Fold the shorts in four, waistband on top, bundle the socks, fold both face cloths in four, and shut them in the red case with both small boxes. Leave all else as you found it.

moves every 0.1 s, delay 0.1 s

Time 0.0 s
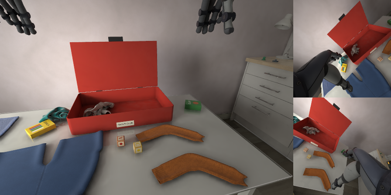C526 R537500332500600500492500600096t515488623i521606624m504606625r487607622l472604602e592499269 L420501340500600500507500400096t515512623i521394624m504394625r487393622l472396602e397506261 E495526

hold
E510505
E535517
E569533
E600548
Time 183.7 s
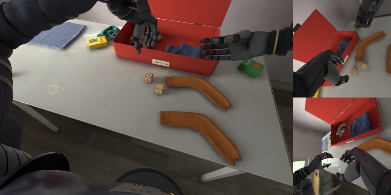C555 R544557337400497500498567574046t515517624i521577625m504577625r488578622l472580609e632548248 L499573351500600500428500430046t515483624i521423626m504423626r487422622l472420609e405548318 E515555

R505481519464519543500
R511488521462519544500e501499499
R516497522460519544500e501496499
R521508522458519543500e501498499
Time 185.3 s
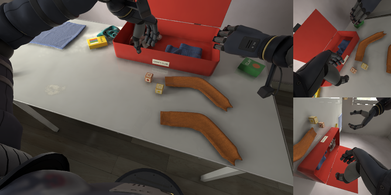C555 R569574351521555581406490531046t515517624i521577625m504578625r488578622l472580609e634549245 L499572351500600500428500430046t515483624i521423626m504423626r487422622l472420609e405548318 E515555

R535522475473520517500
R532519474475519515500
R526515474477517514500e505503484
R521512475479514512500e503504486
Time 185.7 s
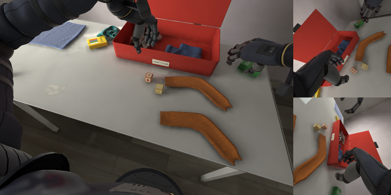C555 R583586338519590540425487565046t515517624i521577625m504578625r488578622l472580609e636549237 L499572351500600500428500430046t515483624i521423626m504423626r487422622l472420609e405548318 E515555

R517509476482512511500e503503487
R513505479485510510500
R509504482488508508500
R506502486490506506500
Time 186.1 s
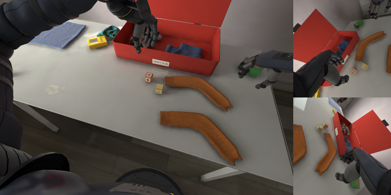C555 R590590327507599512441495580046t515517624i521577625m504578625r488578622l472580609e637550231 L499572350500600500428500430046t515483624i521423626m504423626r487422622l472420609e405548318 E515555

R504501489493504504500
R503500494496502503500
R501500497498501501500
hold
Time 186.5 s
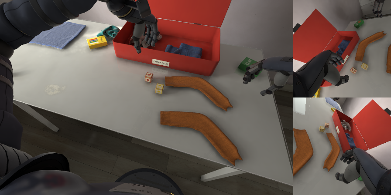C555 R592591321500600501446499584046t515517624i521577625m504578625r488578622l472580609e637550229 L499572351500600500428500430046t515483624i521423626m504423626r487422622l472420609e405548318 E515555

hold
Rt500502500i500499500m500499500r500498500l500499500 L502501501500501500500t500497500i500502500m500502500r500502500l500502500
Rt501504500r500497500l500497500 L505502502500503500500t500495500r500503500l500503500
R500501501t501511499i500495500m500498500 L508503503500505500500t500490499i500505499m500503499
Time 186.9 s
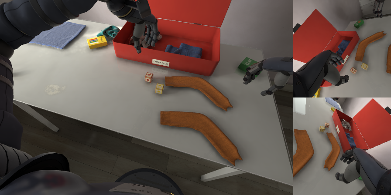C555 R592591321500600500447500585045t515517624i521577625m504577625r488577622l472579609e637550229 L499572351500600500428500431045t515483624i521423626m504423626r487423622l472420609e406548319 E515555

Rt500503500i500499500m500499500 L511504504500507500500t500499500i500502500m500501500
R500502501t500509498i500495499m500497499 L513506505500508500500t500502500
R499503501t500495500i500500501m500499500 L515509506500510500500
R498505501i500500501 L517512506500512500500
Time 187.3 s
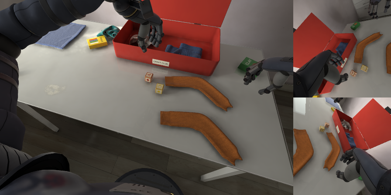C555 R592591321500600500447500585035t515525624i521574625m504575625r488575622l472577609e637550229 L503574352500600500422500438038t515478624i521426626m504425625r487425622l472423609e409549320 E515555

R497507502500499500500i500502500m500500501 L519515507500513500500t500501500
R497509503 L519517507500513500500e515507506
R496510503 L518519507500513500500e513506505
R496511502 L516520506500513500500e512510504
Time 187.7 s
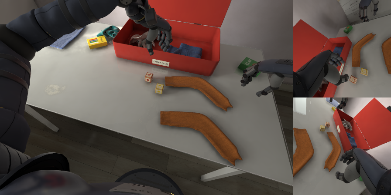C555 R591594322500600500446500584040t515520624i521574625m504575625r488575622l472577609e637551230 L511580355500600500412500453040t515480624i521426626m504425626r487425622l472423609e415553323 E515555

R495512502 L515523505500514500500
R495512503 L515523505500514499500
R495514502 L514524504500513499500
R495515502 L513524503501513500500
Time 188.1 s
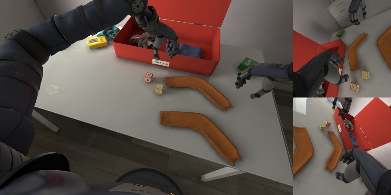C555 R589599323500600500446500584040t515520624i521575625m504574625r488575622l472577609e637552232 L518590358500600500404500472040t515480624i521426626m504425626r487425622l472423609e422558325 E515555

R494515503500499500500 L512526503501513500500
R494516503 L512528503500512500500
R493519504 L511529502500511500500
R492524504 L510533501500509500500
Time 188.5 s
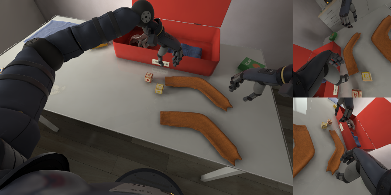C555 R587605325500600500445500584040t515520624i521575625m504574625r488575622l472577609e636554234 L523599359500600500401500488040t515480624i521426626m504425626r487425622l472423609e428564326 E515555

R491527504 L509536501500507500500e512515499
R494526502 L505534501500505500500e508513498
R497523501 L502529501500503500500
R499520500 L500524500
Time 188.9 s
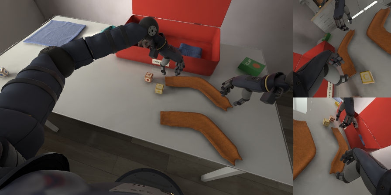C555 R584617326500600500445501584040t515520624i521575625m504574625r488575622l472577609e635558237 L527615360500600500400500502040t515480624i521426626m504425626r487425622l472423609e433570325 E515555

R500517500 L500520499
R500513500 L500514500
R500509500 L500510500
R500505500 L500505500
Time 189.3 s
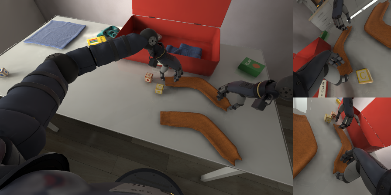C555 R583624326500600500445500584040t515520624i521575625m504574625r488575622l472577609e635560238 L527624360500600500400500503040t515480624i521426626m504425626r487425622l472423609e434575324 E515555

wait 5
L500499500
hold
hold
hold
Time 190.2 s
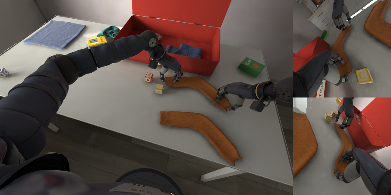C555 R584625326500600500445500584040t515520624i521575625m504574625r488575622l472577609e635561238 L527625360500600500400500503040t515480624i521426626m504425626r487425622l472423609e435576324 E515555

hold
R500502499 L500502500
R500503499 L500503500
R500503500 L500504499
R500502501 L500503499
R500503500 L500503500
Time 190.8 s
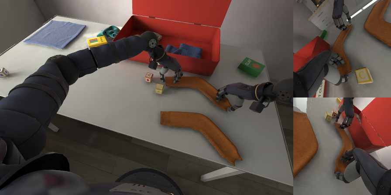C555 R584626326500600500445500584040t515520624i521575625m504574625r488575622l472577609e634561238 L527626360500600500400500503040t515480624i521426626m504425626r487425622l472423609e435576324 E515555

R500503500 L500503500
R500503500 L500503500
R499502500 L500504500
R499503499 L500504500
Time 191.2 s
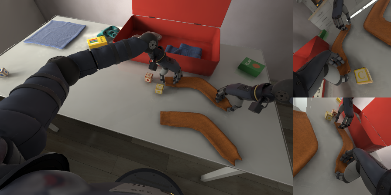C555 R584628326500600500445500584040t515520624i521575625m504574625r488575622l472577609e634562239 L527628360500600500400500503040t515480624i521426626m504426626r487425622l472423609e435577324 E515555

L500505500
Li500499500
R500503500t500501500r500495500l500495500 Lt500498500i500502500m500501500r500507500l501507500
R500503501t500509499i500496500m500498500 Lt501492499i500504499m500502500
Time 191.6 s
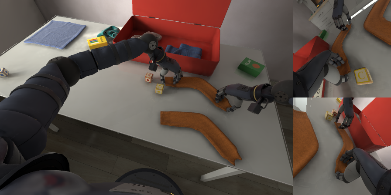C555 R583628326500600500445500584040t515520624i521574625m504574625r488575622l472577609e634562239 L528628360501600500400501503039t515480624i521427625m504427625r487425622l472423609e435577324 E515555

R500503502t500504500m500496500r500497500l500497500 L501504500t500499500i500501500m501500500r500505500l500505500
Lt500492499i500504500m500502500r500503500l500503500
R500503501t500501501i500497501m500496501r500498500l500498500 L501504500t501486497i500508499m500504500
R500504501t500499500i500501500m500501500r500496500l500496500 L501505500t502479494i500511498m500506499l500502500
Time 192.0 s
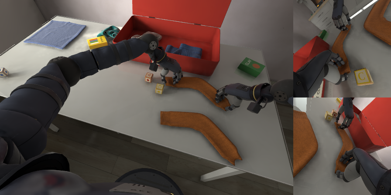C555 R583628327500600501445500584031t515524624i521571625m504570625r488570622l472572609e634562239 L528628360501600500400501503029t515474624i521431625m504429625r487432622l472430609e436577324 E515555

R499504501t500508499i500496500m500498500r500496500l500496500 L501505501t501483495i500510498m500507499r500503500l500503500
R500504501t501518496i500491498m500496499r500496500l500496500 L501504501t501489497i500508498m500505499r500504500l500504500
R500503501t502522494i500489498m500494499 L501503501i500506499m500504500r500505500l500505500
R500503502t502517495i500490498m500494499r500497500l500497500 L501504500t500496499m500504500r500504500l500505500
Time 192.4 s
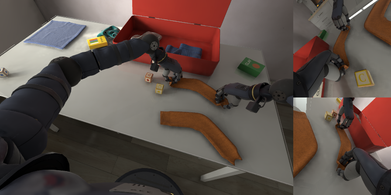C555 R583628328500600501445500584014t516536622i521564624m504566624r488565622l472568609e634562240 L529628360500600500400500503001t517456619i521441623m504437623r487436622l472434609e436577324 E515555

R500503502i500493498m500495499r500496500l500496500 L501504500t500495498i499506499r500504500l500504500
R500503501t500506498i499494499m500496500r500496500l500495500 L501504500t500493498i499506499m500503500l500503500
R500504501m500497500r500496500 L502504500i499507498r500503500l500502500
R499504502t500507498i500494499m500497500r500497500l500497500 L502504501t501492497i500507498m500503500r500503500l500502500
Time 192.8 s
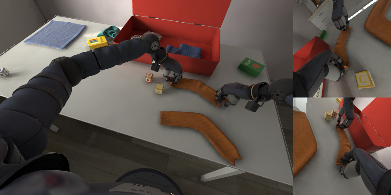C555 R582628328500600500445500584001t517544620i521559623m504561623r488562622l472563609e634563241 L530628360500600500400500503000t516456620i521442623m504441623r487440622l472439609e437577324 E515555

Rt501508497i500493498m500497500r500497500l500498500 L502504501t501491497i500508498l500502500
R500504502t501509497i500493498m500497500l500498500 Lm500502500r500502499l500502500
R500504502t501510497i500492498m500497500r500498500l500498500 L502504500t501490497i500509498m500502500l500502500
R500504502t501510496r500498500l500498500 Lt501489496i500509497m500502500r500502500l500502500
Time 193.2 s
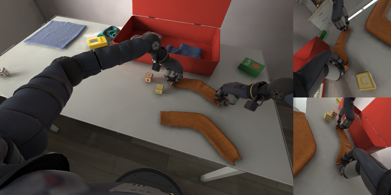C555 R582628329500600500445500584000t517544620i521558624m504557624r488558622l472560609e634563242 L530628360500600500400500503000t517456621i521443624m504443623r487444621l472441609e438577324 E515555

R500504501t501511496i499491497m500497499r500498500l500498500 L502504501i499510497m500503500r500502500l500502500
Ri499490497m500497499r500498500l500498500 Lt501488495i499511496r500502500l500502500
Rt501512495l500498500 Lr500502500
Rt501512495m500497499r500498500 L499505501t501487495m500502499l500502500
R501504500i499489496l500499500
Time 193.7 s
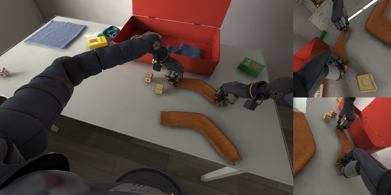C555 R582628330500600500445500584000t517544621i521558625m504555623r488555622l473557610e633563242 L531628360500600500400500503000t517456621i521443625m504445624r487447622l472445609e439577324 E515555

Rl500499500 Li499512496m500502499r500501500
hold
Lm500503499
R501504501 Lt501486494r500501500
R501502500 L499503500
R501499500 L500501500l501501500
R501495499500500500500 L500496499
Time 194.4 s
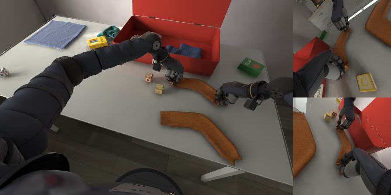C555 R582628329500600500445500584000t516544621i520558625m504555623r488554622l473556610e633563242 L531628360500600500400500503000t517456621i521443625m504446623r487448622l472446609e438577324 E515555

R500489498t501513494m500497499 L500490498i499513495
R499484497 L500485497501501500500
R499481495 L500482495
R499481493t501513495r500499500l500499500 L500480493
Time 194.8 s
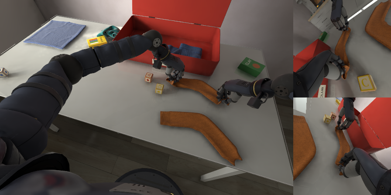C555 R581623328500600500445500584000t516544621i520559625m504555624r488554622l473556610e634561241 L531623358500600500400500504000t516456621i521442625m504446624r487448622l473447609e437576325 E515555

R498480491499500500500i500488496 L499479491
R497479488 L498480488
R497480485t501513494i500487496m501497499 L497481485
R497482482t501514494m501496499r500499500l500499500 L497482482
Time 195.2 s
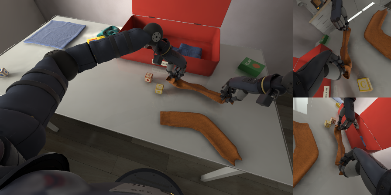C555 R581614324500600500445500584000t516545622i521559625m504555624r488553622l473555609e635558237 L530615354500600501400500504000t516456621i521442625m504446624r487448622l473447609e435572325 E515555

R496483479 L496483480
R495485476i499487495 L495485478e488491500
R494488474m500496498r500499500l500499500 L494488477
R494491474 L494492476
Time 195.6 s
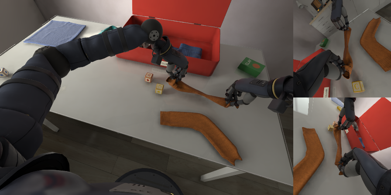C555 R579608314500600500445500584000t517545622i521558626m505554624r488552622l473554610e637555230 L529608345500600501400500504000t516456621i521442625m504446624r487448622l473447609e430569325 E515555

R495495475 L494496476
R496499476 L495499477
R495501475500501500500 L495501477
R495502476 L496502477499501501500
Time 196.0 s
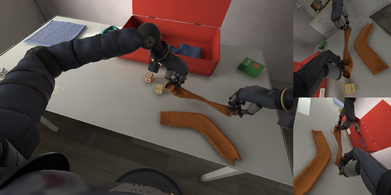C555 R577606305500600500445500584000t517545622i521558626m504554624r488551622l473553610e638554221 L526606336500600501400500504000t516456621i521442625m504446624r487448622l473447609e425569324 E515555

R495503478 L496502479
R496504481 L497503482500501500500
R497504484499501500500 L497504485
R497504488 L498504488
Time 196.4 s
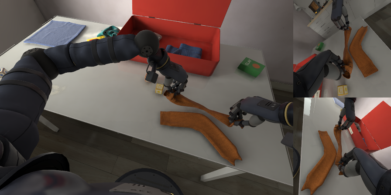C555 R575607296500600500446500584000t517545622i521558626m504554624r488551622l473553610e638553213 L525607328499600500400499505000t516456621i521442625m504446624r487448622l473447609e423570323 E515555

R498503491 L499503491
R499502494 L499503495
hold
hold
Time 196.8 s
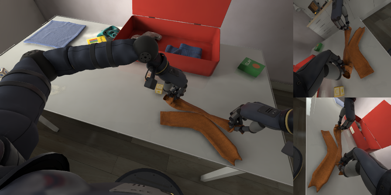C555 R574608291500600499447501585000t517545622i521558626m504554624r488551622l473553610e637552210 L524609324500600500400500505000t516456621i521442625m504446624r487448622l473447609e422571323 E515555

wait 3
R500500500
R500501500
Re500495500 Le500495500
Re500491500 L500501500e499492499
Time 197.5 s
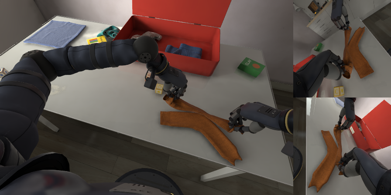C555 R574608291500600499447501585000t517545622i521558626m504554624r488551622l473553610e637552210 L524609324500600500400499505000t516456621i521442625m504446624r487448622l473447609e422571323 E515555

Re500488501 Le499491498
Re500487502 Le499492498
Re500486502 Le499491497
Re500485503 Le500490497
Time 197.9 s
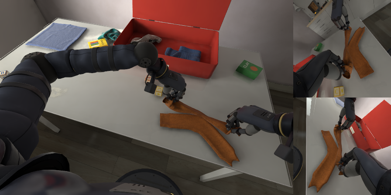C555 R574614291500600499447501585000t517545622i521558626m504554624r488551622l473553610e638553211 L524614324499600500400499505000t516456621i521442625m504446624r487448622l473447609e421572322 E515555

Re500484503 Le500490497
R500500500501500500500e500485503 L500500499e500491497
Re500488503 Le500491497
Re500490503 Le500493498
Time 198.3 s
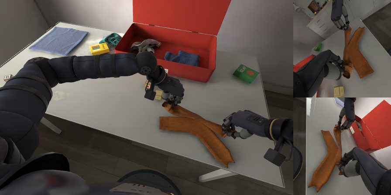C555 R574622291500600500447500585000t517545622i521558626m504554624r488551622l473553610e638555212 L524622324499600500400499505000t516456621i521442625m504446624r487448622l473447609e421576321 E515555

Re500493502 Le500495498
hold
hold
R500499500
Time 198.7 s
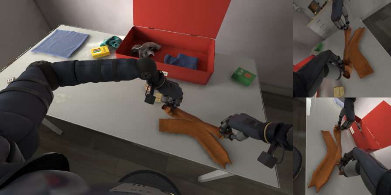C555 R574626291500600500447500585000t517545622i521558626m504554624r488551622l473553610e638556213 L524627323500600500400500505000t516456621i521442625m504446624r487448622l473447609e421578320 E515555

hold
hold
hold
R500501498 L500500499
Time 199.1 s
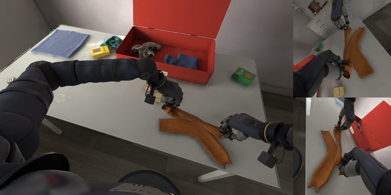C555 R574626291500600500447500585000t517545622i521558626m504554624r488551622l473553610e638556213 L524626323500600500400500505000t516456621i521442625m504446624r487448622l473447609e421578320 E515555

R499502496 L499501497
R498503494 L499503494
R498504492 L498504493
R498506491500499500500 L498505491
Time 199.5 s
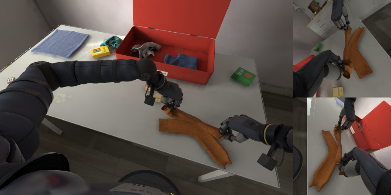C555 R574626290500600500447500585000t517545622i521558626m504554624r488551622l473553610e637556212 L524627323500600500400500505000t516456621i521442625m504446624r487448622l473447609e421579320 E515555

R498507489 L498506490
R497509488 L498508489
R497510487 L498510488
R497512487500499500500 L498511488
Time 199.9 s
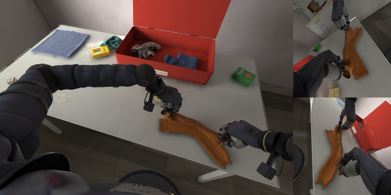C555 R573629286500600500446500584000t517545622i521558626m504554624r488551622l473553610e637556209 L523629319499600500400499505000t516456621i521442625m504446624r487448622l473447609e420580318 E515555

R497512488 L498511489500500499500
R497513489 L498512489
R498513490500499500500 L498514490
R499513491 L499513492
